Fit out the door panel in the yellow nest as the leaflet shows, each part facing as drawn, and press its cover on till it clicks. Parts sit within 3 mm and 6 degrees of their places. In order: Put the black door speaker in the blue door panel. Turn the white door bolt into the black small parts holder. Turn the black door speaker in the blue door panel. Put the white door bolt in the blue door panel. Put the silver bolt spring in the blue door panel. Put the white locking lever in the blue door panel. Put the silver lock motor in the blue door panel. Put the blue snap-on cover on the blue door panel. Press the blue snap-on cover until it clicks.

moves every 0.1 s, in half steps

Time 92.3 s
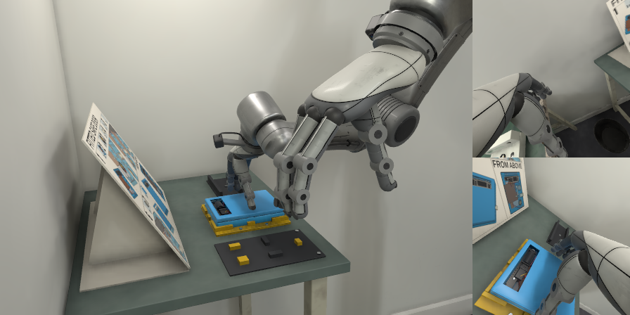C516 R498590471499600500473500596104t508487632i524612635m507611635r489612631e586550482 L525540351500600500592500540104t509510633i525388635m506387635r489387631e611484299

Rt500500499m500496500r500496500
Rt500503501i500496500m500495500r500495500
Rt501507503i500496500
Rt501510502i500496500r500496500
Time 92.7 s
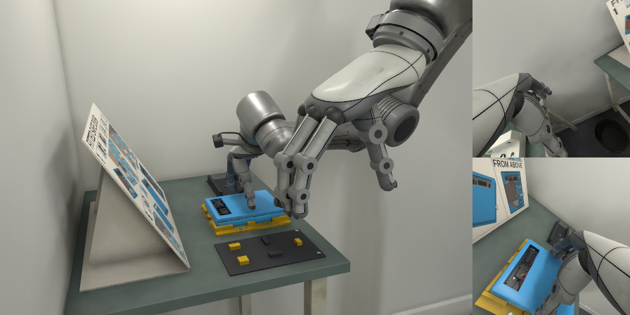C516 R498589471500600500473500596099t509489633i524605636m507605635r489606631e586550481 L525540351500600500592500540104t509510633i525388635m506387635r489387631e611484299

Rt500503501i500501500m500499500
Rt500504501i500496500m500498500
Rt500501500i501499500m500499500
Rt501504500
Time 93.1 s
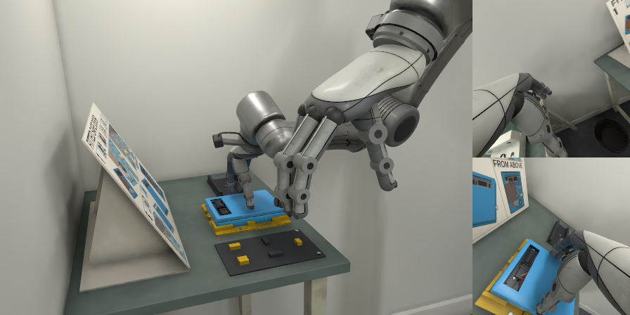C516 R498589471500600500473500596090t510496634i524601636m506603635r489604631e586550481 L525540351500600500592500540104t509510633i525388635m506387635r489387631e611484299

Rm500501500
Rt500499500m500501500
Rt500505501i499497500m500498500
R503500501t500501500i500501500m500500499
